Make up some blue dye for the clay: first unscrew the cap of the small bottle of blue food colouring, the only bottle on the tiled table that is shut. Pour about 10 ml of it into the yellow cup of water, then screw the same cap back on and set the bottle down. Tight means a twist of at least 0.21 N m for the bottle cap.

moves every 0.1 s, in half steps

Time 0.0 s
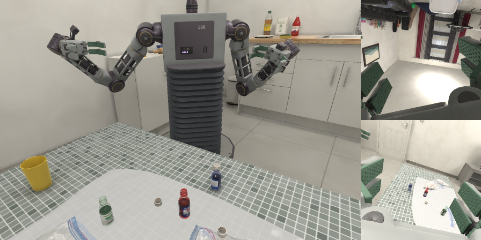C524 R416520455583508444444501417112e396574562 L584534461427507432564539434112e606593576

R501496502 L501498502
R510502498 L497500497500500496500
R522512491501502502496 L491504488501500491493
R541526480501504504500 L481510473500498485500
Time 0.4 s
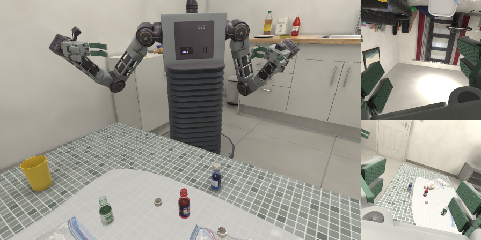C524 R419522453582509444443501418108e397575562 L582535458427511432566537435105e608592574

R559540468503506503497 L469514460501498476489
R571550462504506505500 L462518453500498468500
R578556459504506505497 L460520447501500465494
R582558457504508505500 L457520446501500465500e543480429
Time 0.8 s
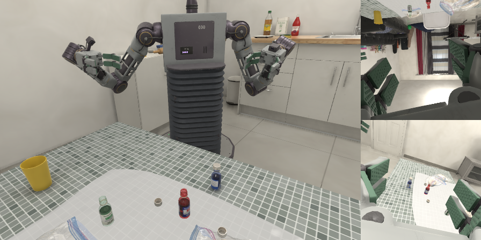C524 R434534444579513441440501420101e399577563 L573539447432527432573521435093e617590565

R582558457504508505497 L457520446503500464495e536478422
R580556458505508507500 L455520447503502464500e534474416
R580556458505508507497 L457522446503504464494e528470412
R580558458504508505500 L457522446503504464500e518470409
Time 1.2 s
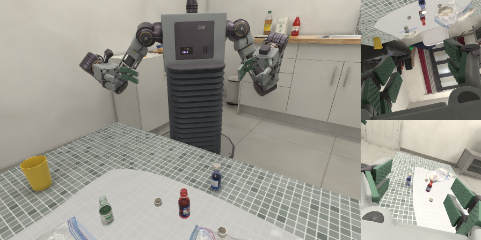C524 R451547435575518437436501423094e400578562 L564545435441546434575503434081e624584547

R579558456504508505497 L455520447505506464495e508466406
R579558456504508505500 L455520447506508466500e499464404
R580556458504510505496 L455518447506508466495e490464407
R580558458505510507500 L455520447506508466500e479462409
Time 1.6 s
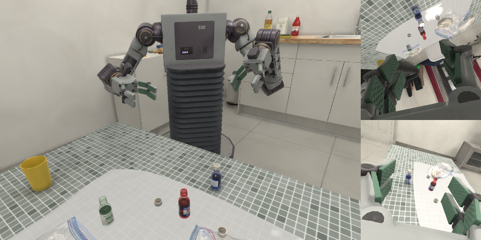C524 R469560425571523433431502428086e402579555 L555550423451563439570487430070e624577528

R580556458505508507500e535522452 L454518447506510466494e474460411
R579558456504508505497 L454520449508512467500e466458414
R579558456504508505494 L456520448508512467495
R580556458504508505500 L455518447509512468500
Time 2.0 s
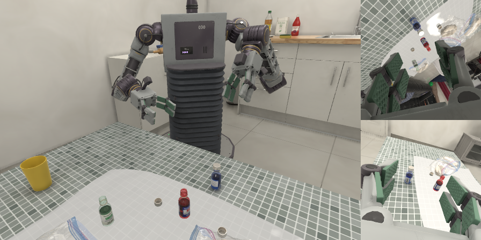C524 R486572415566528430427501431080e411585546 L545555411464577447560475424057e618568510

R582556457504508505496 L454518447509512468495
R579560456504508505500 L454520449511514468500
R576564457505508507500 L454520449512514470495
R566570461504508505497 L457518450512514471500
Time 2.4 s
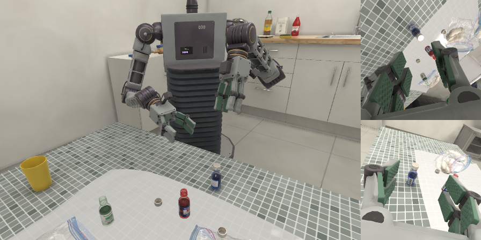C524 R502586406561532428424500436074e426591537 L536561399478588457545470416046e607557494

R554572464504506505496 L458516454511514472500
R538566472503504503500 L464512463508512477500e435456459
R523548482 L473508474507510484500
R510530492 L484504487505506491500
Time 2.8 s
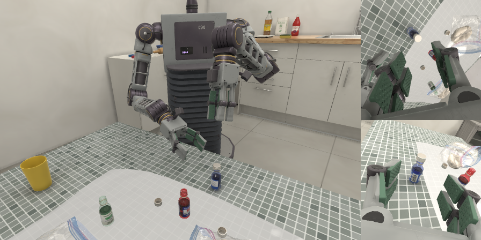C524 R510599400559534427422500437072e435593534 L529564391489593464534470411046e595547485

R503510497 L496498495501502497497
L501496502500500500497
hold
L501498502
hold
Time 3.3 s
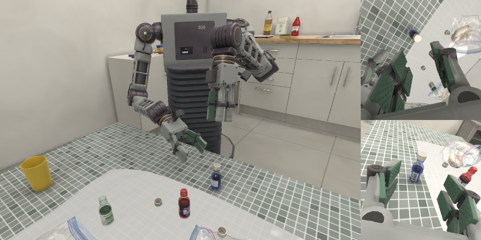C524 R510600400559534427422500437072e436593533 L529564391489593465534470411043e593546485

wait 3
R501496502
R501494504 L501494504
hold
L501494504
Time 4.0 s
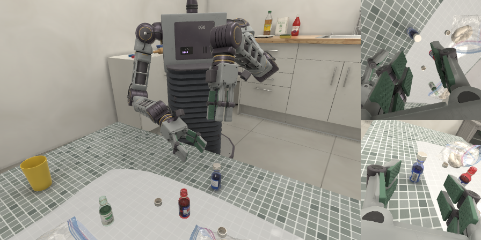C524 R510600400559534427422500437072e436593533 L529564391489593465534470411043e593546485

hold
hold
R510504492 L501498502498518494500
R521516481 L501498502494538485500
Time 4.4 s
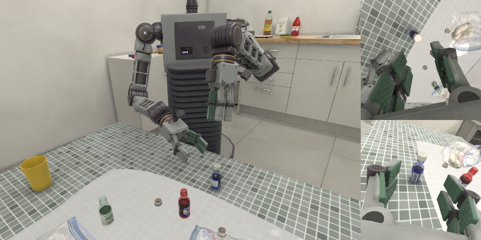C524 R511601399559534427422500437072e436593533 L529564391489593465524468408043e594545485

R533528468 L500498500491560478500e532460488
R542538458500500500488 L499498498491576471500e547430482
R548542451 L503498497489584468500e551412482
R548540451500502500482 L502498499489586468500e541408484
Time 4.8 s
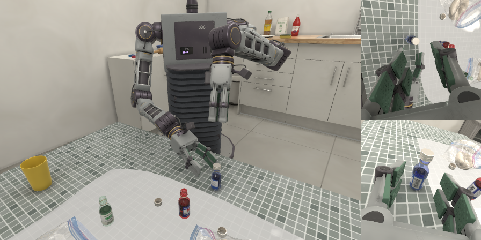C524 R520610389559534427422500437055e443591524 L529565391490593464465463414043e603533482

R541532456 L500498500490586469500e529410486
R535522463501500502497 L500498500492586469500e518412491
R523512472 L502498499492582469500e505416491
R514506482 L500496500491576471500e500442496
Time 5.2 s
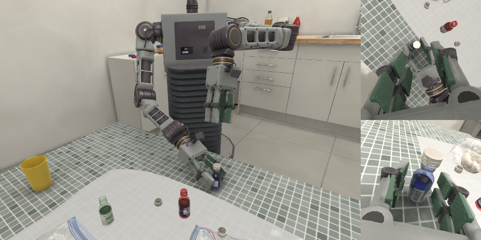C524 R527614381559535427422500438050e450588515 L529565390489593464415473454043e608514480

R508502493 L501496502495552481500
L501498504499522492500
R500494500
R501498502498500501470
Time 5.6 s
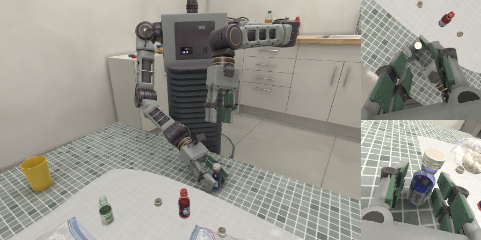C524 R528615380558535427422500438050e451588513 L529565390489593465407478469043e608511480

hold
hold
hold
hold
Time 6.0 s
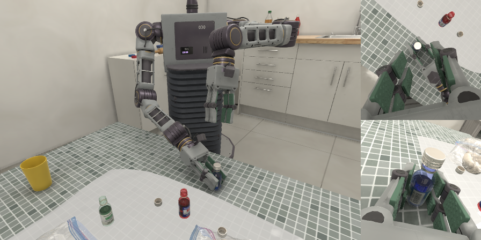C524 R528615380558534426422499438030e451588513 L529565390489593465408478469043e608511480

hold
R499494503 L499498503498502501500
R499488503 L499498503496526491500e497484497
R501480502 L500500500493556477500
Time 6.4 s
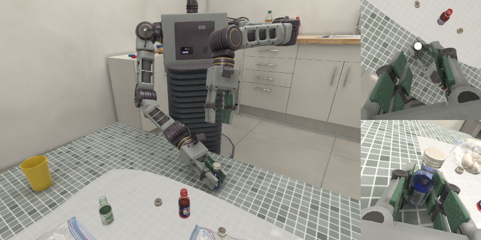C524 R527614380558534426422499438030e451588514 L529566390489593465403482482043e608509480

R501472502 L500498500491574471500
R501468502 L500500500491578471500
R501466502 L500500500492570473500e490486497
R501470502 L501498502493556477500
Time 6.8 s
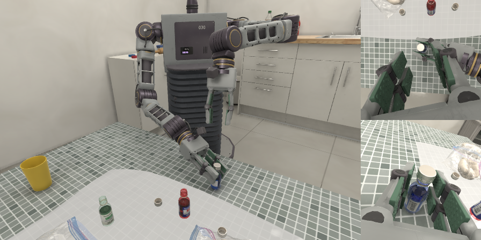C524 R527608380558534426422499438032e451588514 L529567390489593464406502535043e608506480

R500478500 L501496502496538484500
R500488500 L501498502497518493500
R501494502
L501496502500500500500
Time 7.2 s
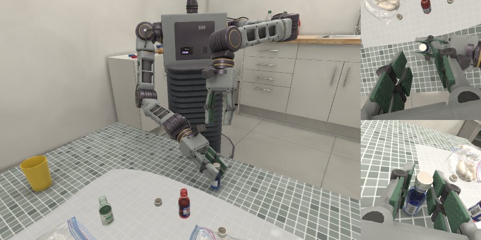C524 R527606380558534426422499438032e452588514 L529567390489593464412508546043e608505480

hold
hold
R501496502500500500511 L499498503
hold
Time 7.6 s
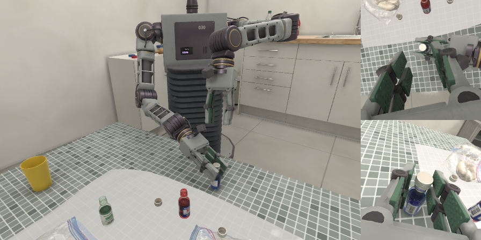C524 R528606380558534426422499438036e452588514 L529566390489593464412507546043e607505480

hold
hold
R501502502
R501512502
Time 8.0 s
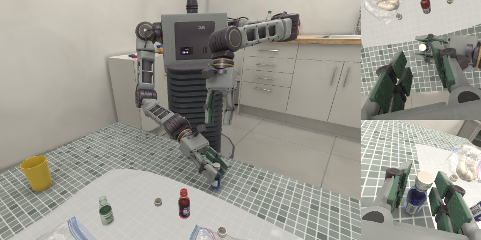C524 R528607380558534426422499438042e452588514 L529567390489593464412507546043e607505479

R499524503
R498530501
R498528501
R501522502
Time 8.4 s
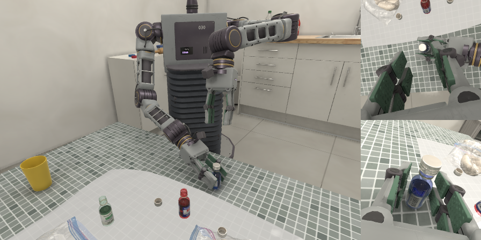C524 R527614380558534426422499438042e451588514 L529567390489593464412507546043e607505479

R501512502
hold
hold
R501496502499500498478
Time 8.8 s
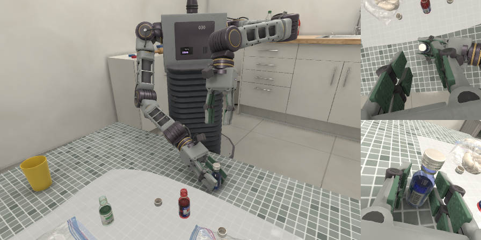C524 R528615380558534426422499438042e451588513 L529567390489593464412507546043e607505479

hold
hold
hold
hold
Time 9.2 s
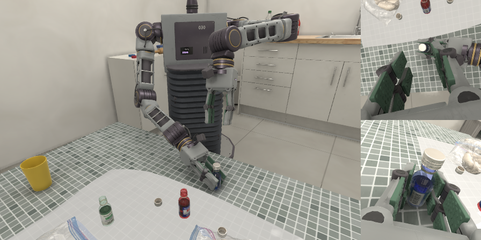C524 R528615380559534426422500438030e450588513 L529567390489593464412507546043e607505479

hold
hold
R501488502
R501478502
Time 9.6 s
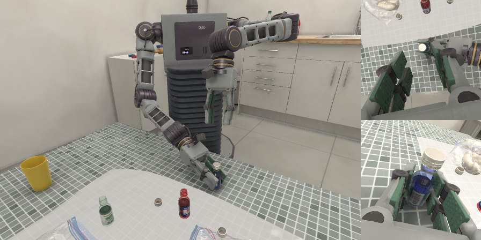C524 R528614380559534426422500438030e450588513 L529567390489593464412507546043e607505480

R501468502
R501462504
R501464504
R501472502
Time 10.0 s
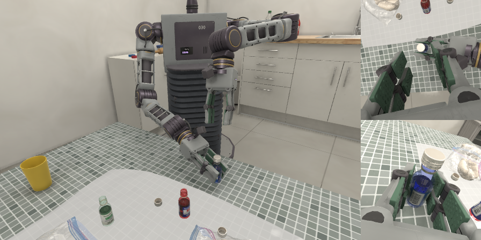C524 R528607381559534426422500438030e451588514 L529567390489593464412507546043e607505479

R498482501500500500500
hold
hold
hold
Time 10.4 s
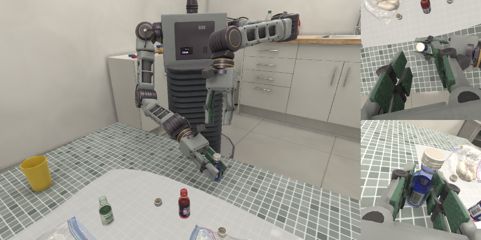C524 R527606380559534426422500438030e451588514 L529567390489593464412507546043e607505480

R500496500494500502500
R499496496487500505500
R498496490477500507500
R497494488469500508500 L501498502
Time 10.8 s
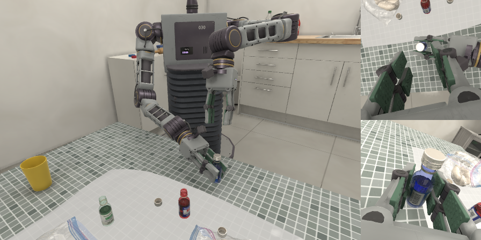C524 R527606379557527423422489438030e450588514 L529567390489593464412507546043e607505480

R496492489467500509500 L499510498
R494492490468500511500 L500526494
R496492491473500508500 L498548490
R497494493483500505500 L498562484500500500497
